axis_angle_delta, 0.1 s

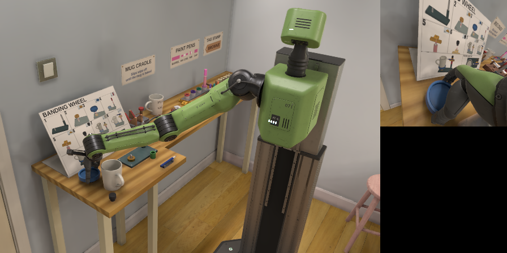R 420 -641 32, 10 -11 -99, -75 -66 0, 82, tips 15 -2 124, 23 95 125, 6 95 125, -10 41 66. Base. Camera 1210 293 892, -76 -45 -47, -54 84 5

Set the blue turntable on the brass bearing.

position: 0.0 0.0 0.0; rotation: -0.39 0.43 -0.81 0.1; gripper: 6.5; thumb: 0.0 1.8 0.1; index: 0.0 -0.9 0.1; middle: 0.0 -0.5 0.0; ring: 0.0 0.0 -0.2
base: 0.0 0.0 0.0
